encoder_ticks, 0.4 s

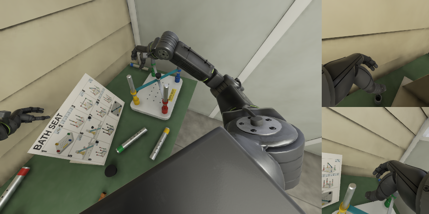R joints 50 47 -36 114 47 -65 48, 588 -167 341, 29 36 -89, 94 6 33, 49, tips 12 9 104, 20 70 106, 5 69 105, -8 34 55, -18 33 50. L joints 31 58 -28 95 58 -45 62, 609 318 219, 29 -60 -75, -90 -44 0, 49, tips 13 -8 105, 20 -70 105, 6 -70 105, -9 -33 55, -18 -33 50. Torso joints 652. Base. Camera 116 -35 651, 49 -28 -82, -49 -87 0
2615,2587,1638,3341,2578,1310,2594,49,12,9,104,20,70,106,5,69,105,-8,34,55,-18,33,50,2398,2704,1725,3134,2711,1535,2752,49,13,-8,105,20,-70,105,6,-70,105,-9,-33,55,-18,-33,50,652,0,0,2048

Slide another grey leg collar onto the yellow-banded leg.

2614,2587,1638,3341,2577,1311,2594,49,12,9,104,20,69,106,5,70,106,-8,34,55,-18,33,50,2382,2657,1700,2972,2915,1623,2437,49,13,-8,105,20,-69,105,6,-70,105,-9,-34,55,-18,-34,49,652,0,0,2048
